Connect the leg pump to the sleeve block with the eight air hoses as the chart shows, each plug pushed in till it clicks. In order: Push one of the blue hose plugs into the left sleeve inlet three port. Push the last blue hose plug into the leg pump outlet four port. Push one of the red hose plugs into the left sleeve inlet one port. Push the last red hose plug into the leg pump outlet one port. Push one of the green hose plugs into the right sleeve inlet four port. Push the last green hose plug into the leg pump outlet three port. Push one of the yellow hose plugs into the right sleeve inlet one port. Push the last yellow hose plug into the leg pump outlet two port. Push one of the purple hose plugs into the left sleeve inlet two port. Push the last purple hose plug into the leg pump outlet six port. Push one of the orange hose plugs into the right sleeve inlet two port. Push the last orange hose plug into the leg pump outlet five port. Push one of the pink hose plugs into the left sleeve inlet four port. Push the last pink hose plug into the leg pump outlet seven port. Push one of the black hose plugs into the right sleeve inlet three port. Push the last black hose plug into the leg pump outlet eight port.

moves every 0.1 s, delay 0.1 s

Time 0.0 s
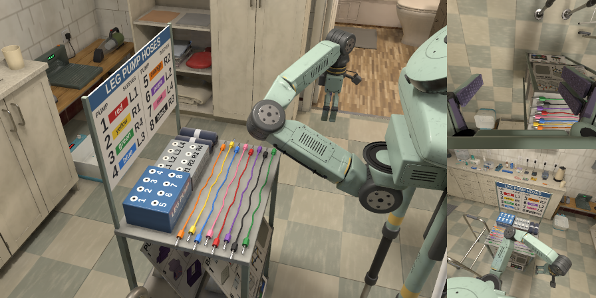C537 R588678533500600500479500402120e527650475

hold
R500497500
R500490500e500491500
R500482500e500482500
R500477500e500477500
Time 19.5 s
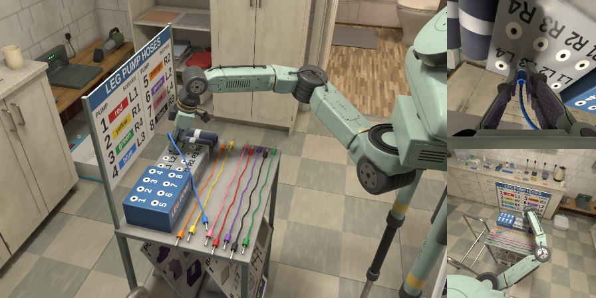C537 R458694509468595501513505401014e566647522

hold
hold
R500499500
R502497501
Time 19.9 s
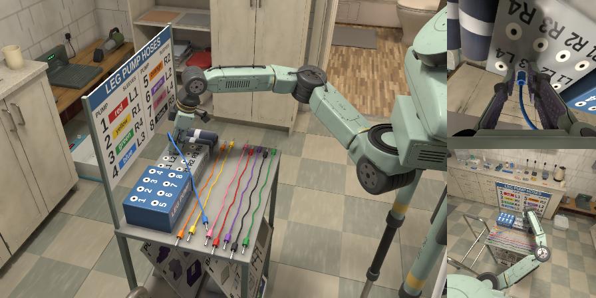C537 R458694509468595501513505401022e566647522

R506495501
R513491501500501499500
R519488501499502498500
R525486500497505498500e519489505
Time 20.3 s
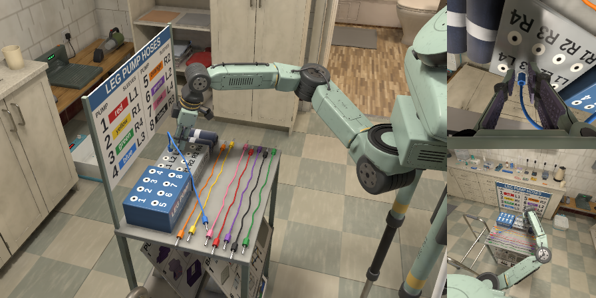C537 R462691509469595501512505401022e568646523

R530485499495508496500e521488505
R533486497493510494500e522491505
R535487495491512494500e522492505
R536488494490514493500e522492504
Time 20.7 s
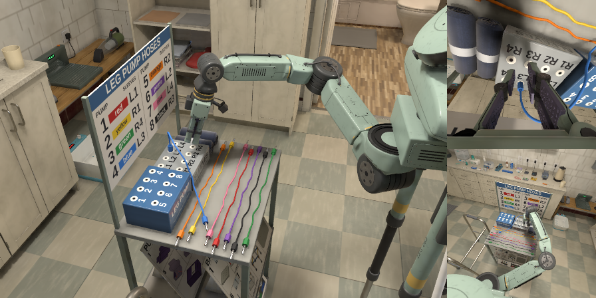C537 R475685508474597497499496400022e577642525

R535489492490514492500e520493503
R528492487490514492500e514495502
R521495481490515492500e508495500
R512500474490514492500
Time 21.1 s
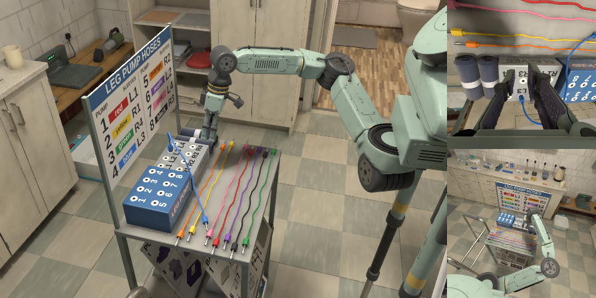C537 R488680503483598487477483404022e586639526

R506504469490514493500e492508501
R501506464490514493500e487515502
R499507463490514493500
R499508463490514493500
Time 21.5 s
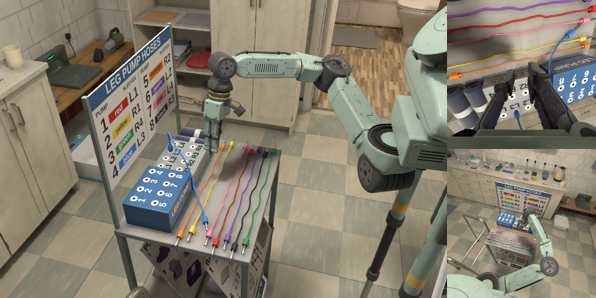C537 R491682489489596476455473415022e584641527

R499507464491514493500
R499507464491514493500e491502498
R499508462490514493500e492501498
R499507463490514493500e491503498
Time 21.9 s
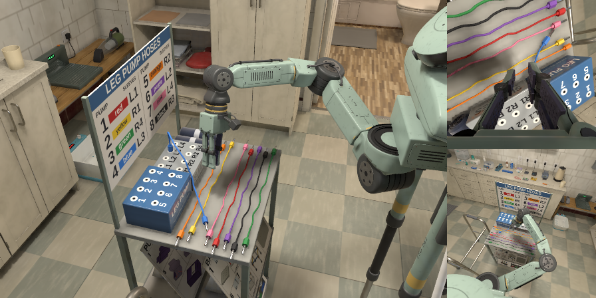C537 R490685473492593465435468431022e579643526

R500507463490514494500e491504498
R500508462490514494500e493505499
R500508463490514493500e493504499
R499509467491513494500e494505499
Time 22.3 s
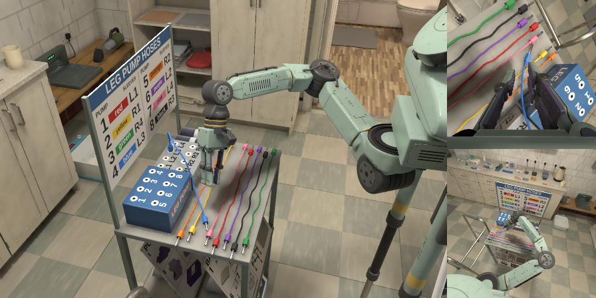C537 R490689457493588453419467451022e575644525

R499511470491513494500e495507500
R497515478492512495500e496509501
R495519485493511496500e497511502
R495522493494508496500e498514503
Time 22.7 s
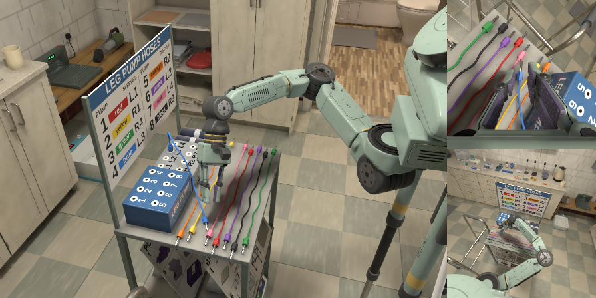C537 R488694445490583444409470471022e572646525

R495521500495506497500e499514503
R495515502497504499500
R497510502498503499500
R499504501
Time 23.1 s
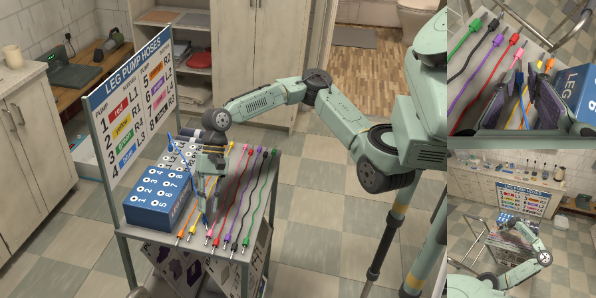C537 R486702444489579440406472481022e572652526

hold
R500500500
hold
R500501500
R499504500
R499507500
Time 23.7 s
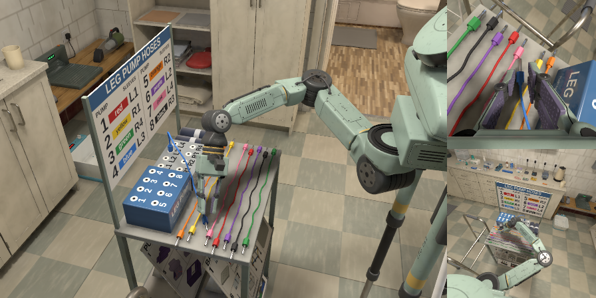C537 R486703445489579440406473482022e572653526

R498510500
R497511500
R497510500
R498508500
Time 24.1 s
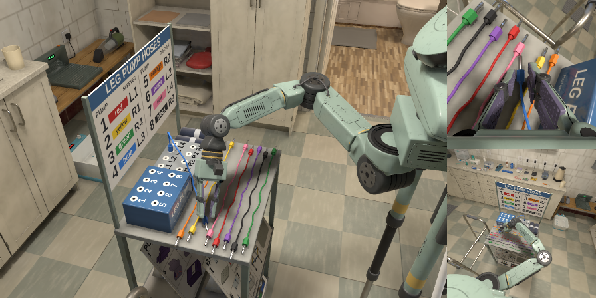C537 R485707445489579440406473482022e571655526

R499506500
R499504500
hold
hold
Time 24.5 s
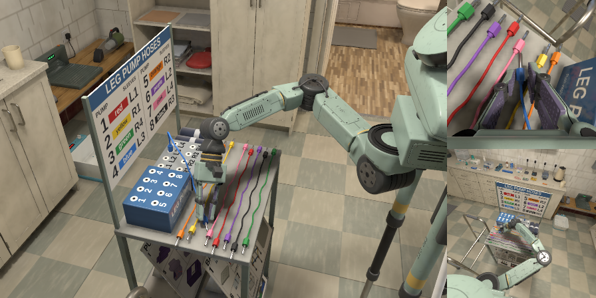C537 R485709445489579440406472482022e570656526

R500502500500500500490
hold
hold
hold
hold
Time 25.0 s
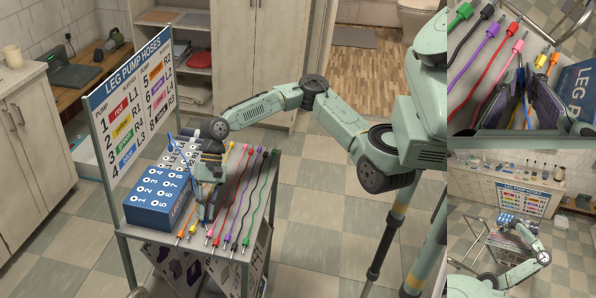C537 R484709444488579439406472482016e570657526

hold
R501498499502500500492
R502493499503499501492
R502485499505498502492e500480496
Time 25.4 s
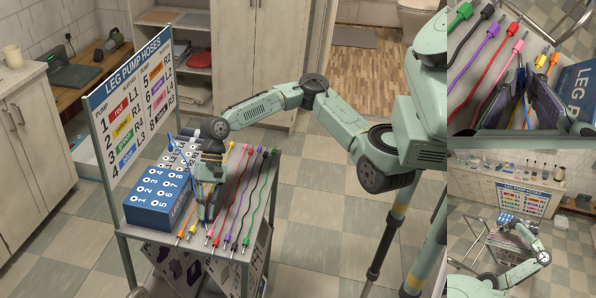C537 R485709444488580441406471481015e570656526

R502478499507498504500
R502472498509497505500
R502469499511496506500
R502469499513495508500e500479493
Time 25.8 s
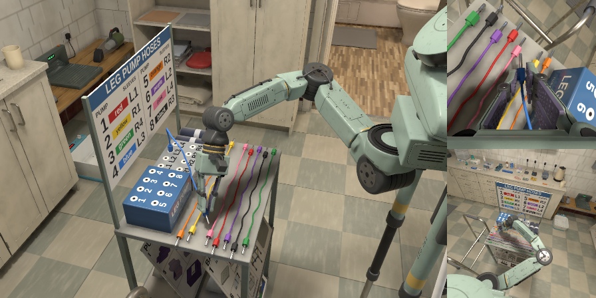C537 R485698444485585450409468474015e571646524

R502470499514494509500e497490495
R501472500514495508500e494495495
R500472501515495508500e492497495
R499473501516494509500e490499495
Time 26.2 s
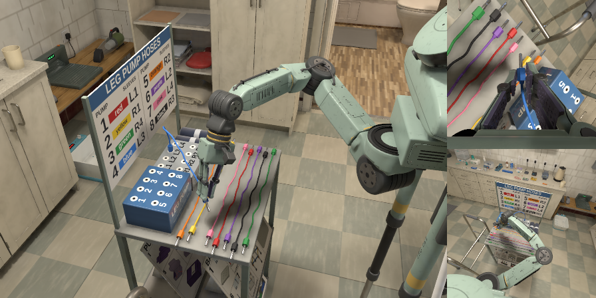C537 R486685444477592467416464460015e570640521

R498475503516494509500e491494494
R495480505515495509500e491496494
R492483507515495509500e492496494
R488489511515495509500e492499495
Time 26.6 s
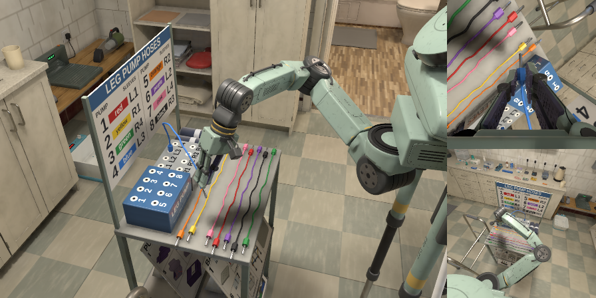C537 R485675446466593486425465445015e566638519

R485493514515495509500e493501497
R483495516515495509500e495499497
R483496516515495509500e495502498
R483497516515494510500e495507500
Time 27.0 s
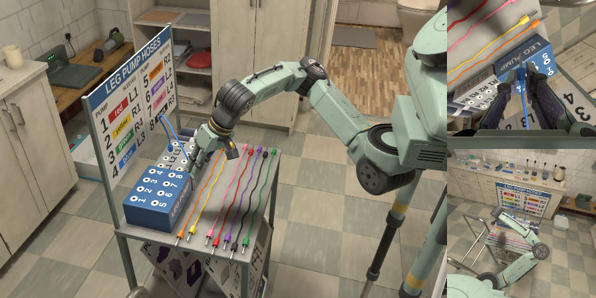C537 R478672452455589504434470431015e563638517

R482497517515494510500e498503500
R483497517515495509500
R483498516515495509500
R482500516515495509500e500503501
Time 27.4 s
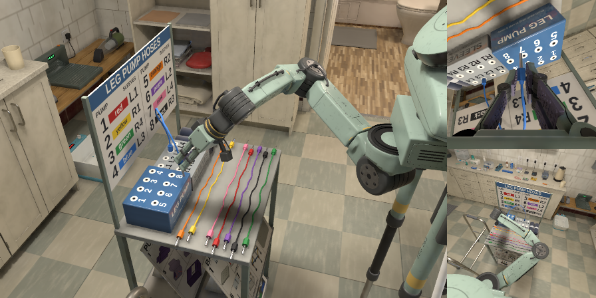C537 R471671459442579519444478420015e562639517

R481504516515495510500e497513503
R479510515514495509500e496514503
R477514513512495508500e497509502
R475515513510496506500e495507500
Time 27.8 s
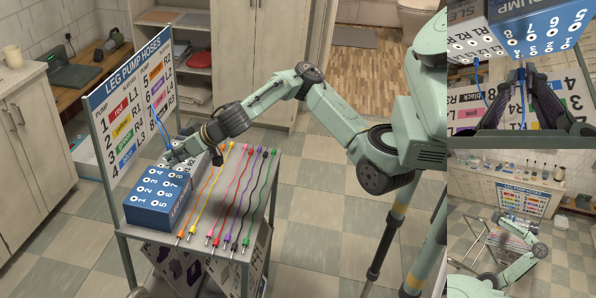C537 R462673466431566530452490413014e561642518

R474514512507498504500e493508499
R476510511503499503500e493508498
R479506510e495507499
R485503508e496503498
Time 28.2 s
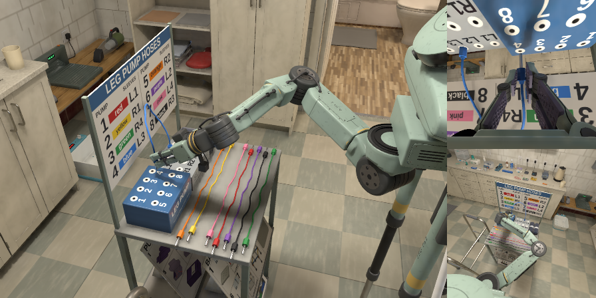C537 R451679471426559534455495411014e558645517

R490502505500500500500
R495501502
hold
hold
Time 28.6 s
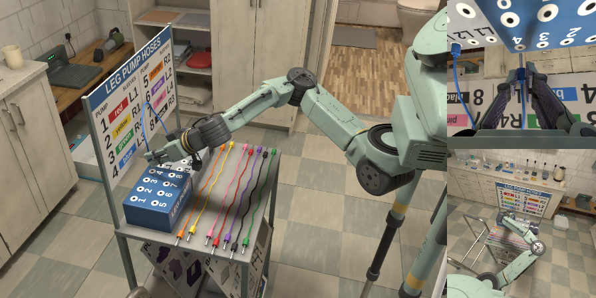C537 R447679473426559533456495411014e557646516

R501501500501500501500
R502503499
R503507498501500501500
R503509499502500501500
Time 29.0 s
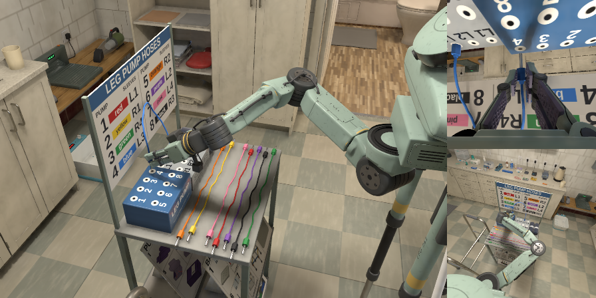C537 R448680473426558534456496410014e557647516

R501509500
R500509500
R500507500
R500505500
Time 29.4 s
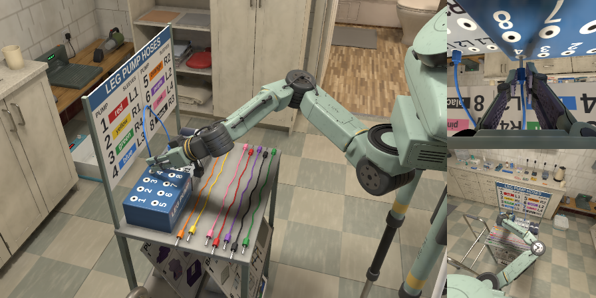C537 R448684473425556535456497410014e556649517

hold
hold
R500502500
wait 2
R500501500
R500501500499500499510
R500501500499500499507
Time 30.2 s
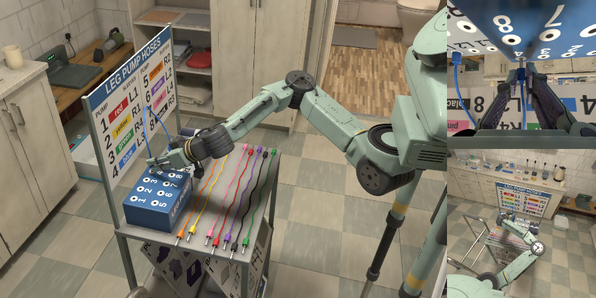C537 R448685473425556535456497410014e556649517

R500501500500500500500
hold
R500499500
R500499500499500498500
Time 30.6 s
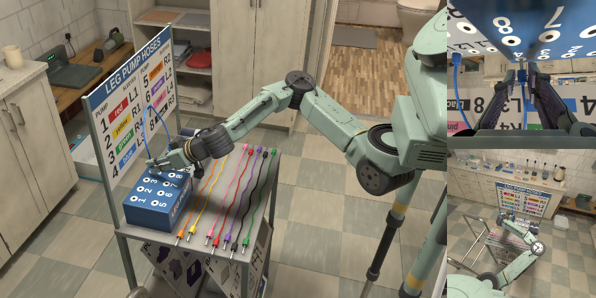C537 R448685473425556535456497410022e556649517

R500499500498500495500
R499498500496500491500e497493496
R498497501495500488500
R498497501494499486500
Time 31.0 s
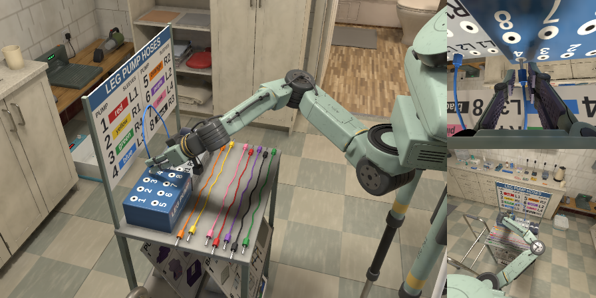C537 R448684473431565532455497411022e556648516

R498497501493499484500
R498497501493500482500
R497497501493500482500e484494485
R497498501493500483500
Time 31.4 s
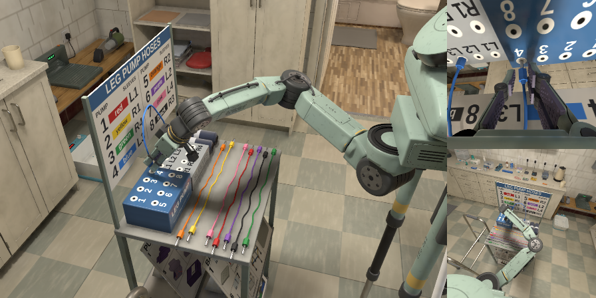C537 R447683473449583524455499410022e551646512

R497498502492500483500
R497498501493500484500
R497499501495500487500
R498499500497500491500
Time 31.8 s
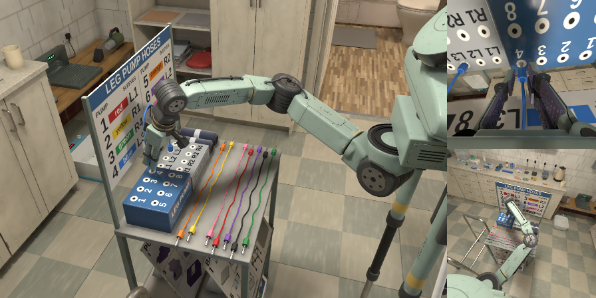C537 R446682474471595514456500410022e543646505

R499500501498500494500
hold
hold
R500500499500500500500
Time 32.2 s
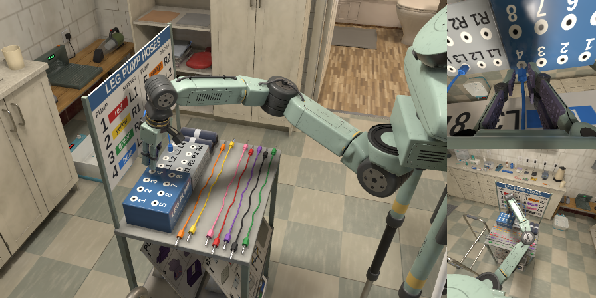C537 R445682474478597511456500410022e539646501

R500500500500500500479
R500500500
hold
hold
hold
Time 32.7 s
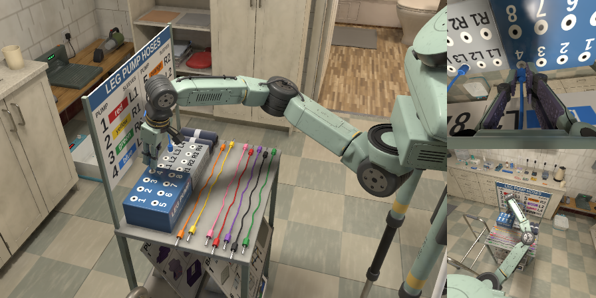C537 R445682474478597511456500410015e539646501

hold
hold
hold
hold
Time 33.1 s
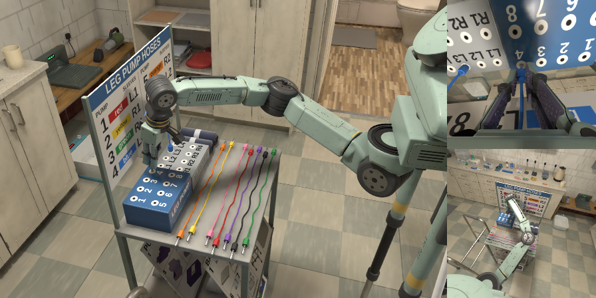C537 R445682474478597511456500410014e539646501

hold
R500502500
R500505500
R500508500
R500512500e501501502
R500515500e501504503
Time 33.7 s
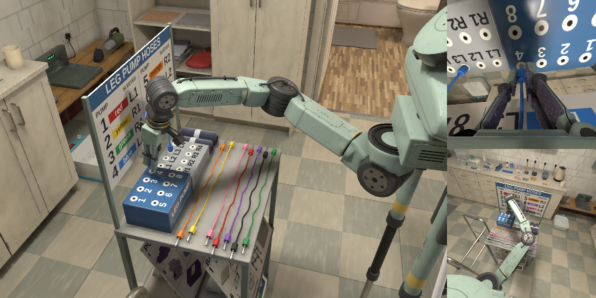C537 R445683474478597511456500410014e539646501

R500514500e500507503
R499516501e499508502
R499517501
R500514500
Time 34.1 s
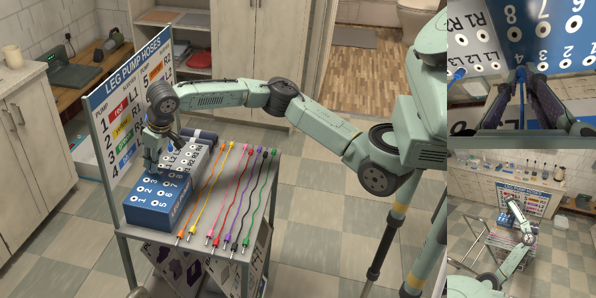C537 R445687474477597511456500410014e540647502

R500508500
hold
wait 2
R500504500
R500501500499500499510
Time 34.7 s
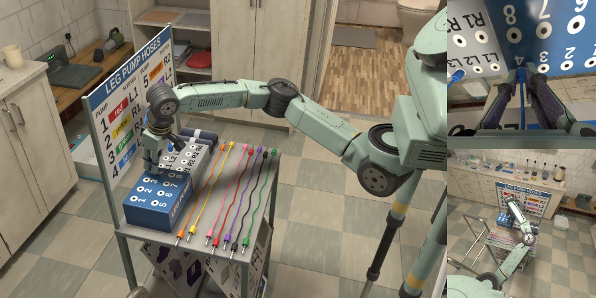C537 R445687474477597512456500410014e540648503

R500501500499500499508
R500500500
hold
hold
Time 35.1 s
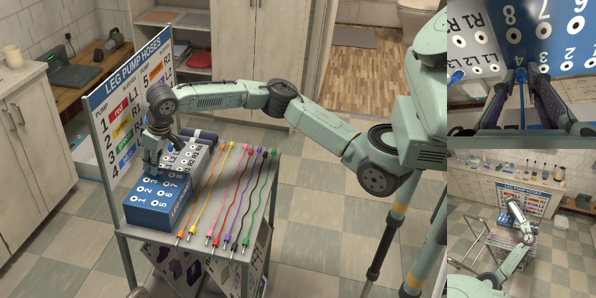C537 R445687474478597511456500410022e540648502

R502498499
R506495498
R512491496500499499500
R517489494500497498500
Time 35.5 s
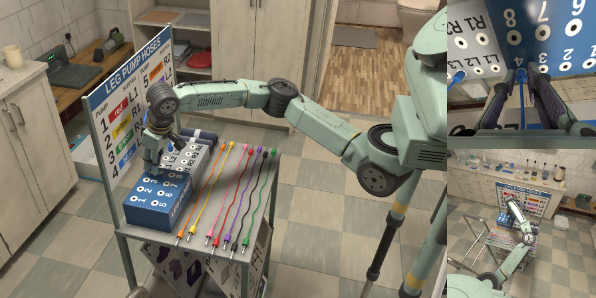C537 R447686474478597511456500410022e540648503

R522488493501494497500e510491507
R526489495501491495500e512491508
R530491496501488493500e512494509
R532493497501486492500e511496509
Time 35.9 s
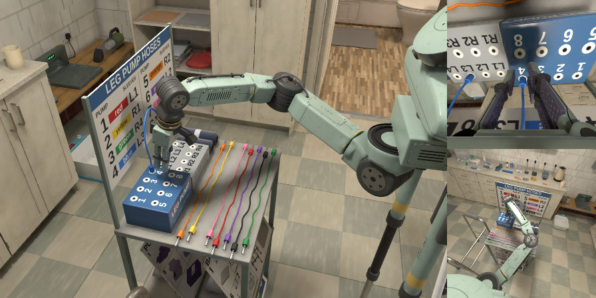C537 R456681471481598510464502407022e544644506

R531495498501485491500e510498508
R532495498501484490500e508498506
R531496500501484490500e510498507
R530497503500484491500e513491507
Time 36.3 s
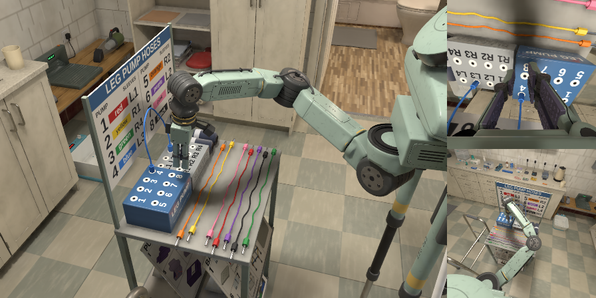C537 R470679470491599509486507401022e549643510

R528500508500484491500e516487507
R527502514501483490500e514493508
R524504520501483490500e513502510
R522506525501484491500e515497509
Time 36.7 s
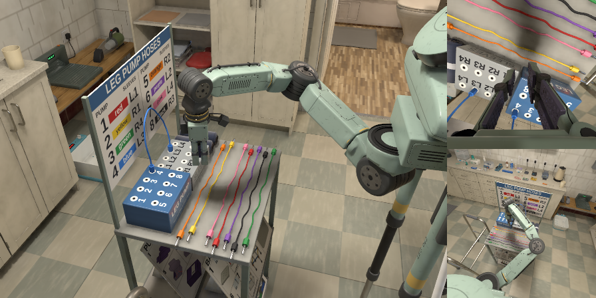C537 R482678473502600509511509401022e556639513

R522508526501484491500e518491508
R522507526501484491500e516495508
R522507527501484491500e514502509
R521508527501484491500e516497507
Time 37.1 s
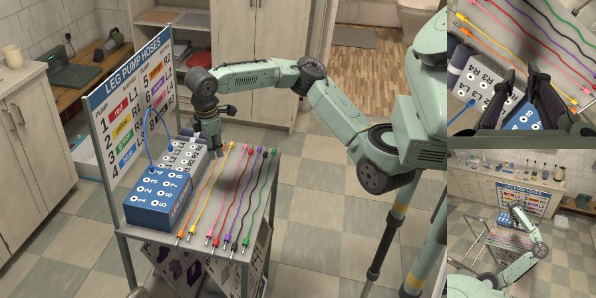C537 R492681484512599512536507407022e563638517

R522507527502484491500e517489504
R522506526502485491500e516494505
R522507526501484491500e515501507
R522508526501484491500e516502508
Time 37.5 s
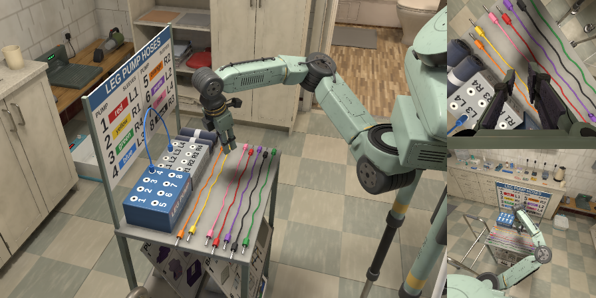C537 R502684495522596518558502419022e571636520

R522507526501484492500e519491504
R523507526501484491500e520488502
R523507527502484491500e518495504
R521507526502485492500e517501506
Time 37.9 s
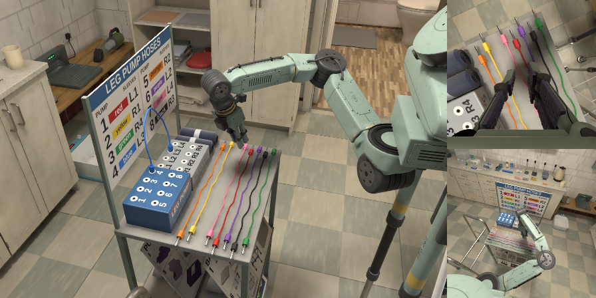C537 R512688507529592525576494435022e579634522

R520509524501485492500e516503506
R518511522501485492500
R511515517501486492500
R505519512501487493500
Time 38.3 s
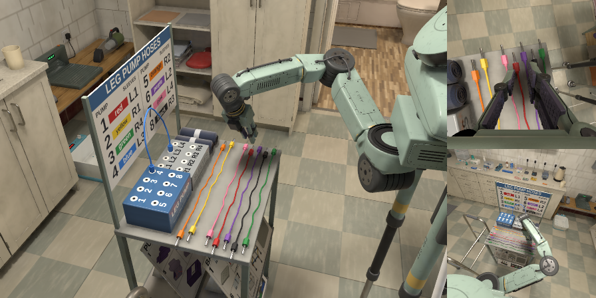C537 R520691516532589533586486452022e586635525

R499520507501490495500
R496519503501492496500
R496515501501494497500
R497511500500497498500
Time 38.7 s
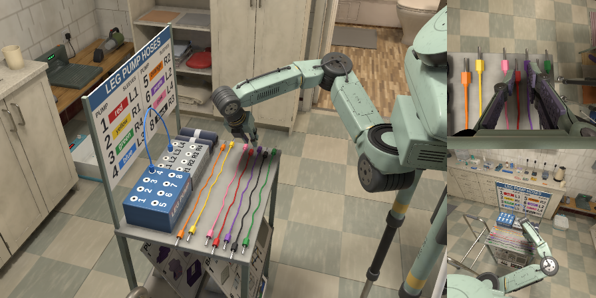C537 R521700521534585540592477468022e585639526

R498505500500499499500
hold
R500500500
Re502496499
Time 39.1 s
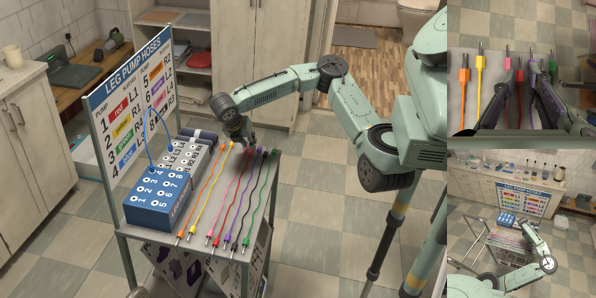C537 R520703521535584541593475471022e583641526

hold
hold
R501503500
R502507500
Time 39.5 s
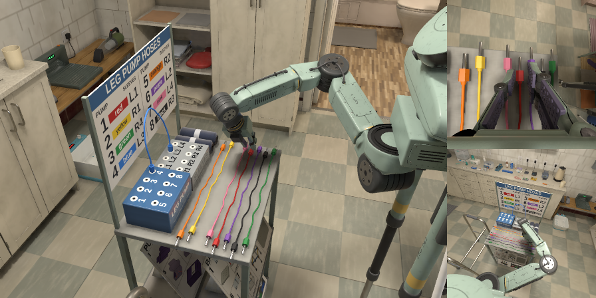C537 R520703521535584541593476471022e583640526

R502510499e502501501
R502512499499500501500e501497499
R502511500e501494498
R501509500e500494498
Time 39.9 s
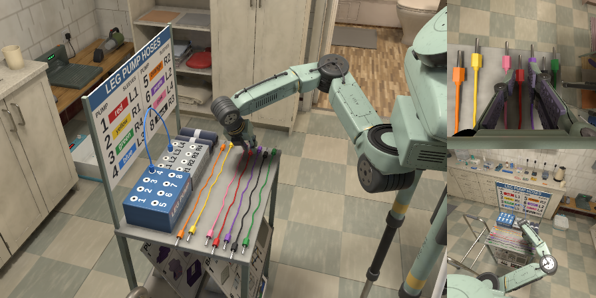C537 R521707521535584541593476471022e584640526

R501506500
R500504500
hold
hold
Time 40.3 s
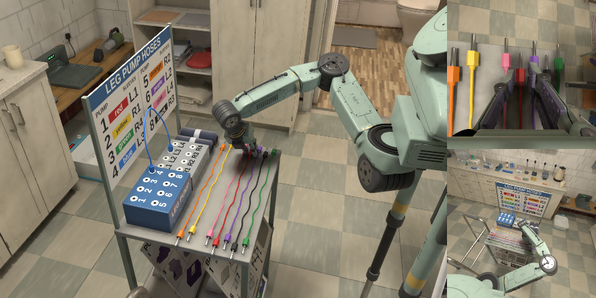C537 R522710521534585541593476471022e584639526

R500500500500500500490
hold
hold
hold
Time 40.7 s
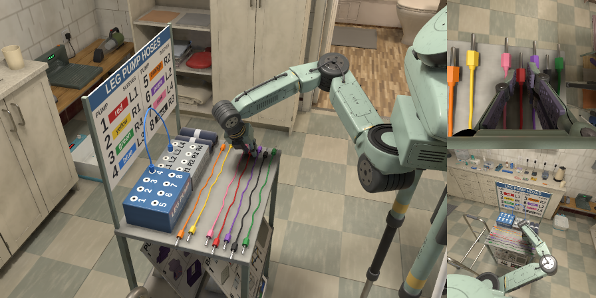C537 R521710521534585541593476471016e584639526

hold
R500500500500500500495
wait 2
R500496500500501501490
R501490501499502503500
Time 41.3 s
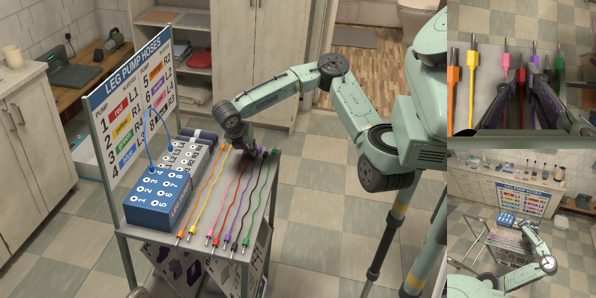C537 R521710521534585541593476471015e584639526

R501483503497504505500
R501478505495505507500
R499472505493507509500e522491501
R497470504492508510500e521491500
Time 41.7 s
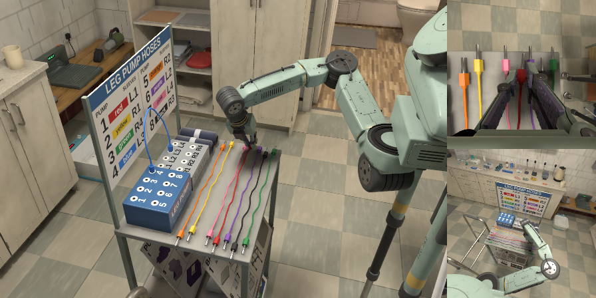C537 R522702522529589534593483466014e589637526

R493469504492509512500
R491471503492510512500
R490472502491510512500
R489472502491510513500e513500501
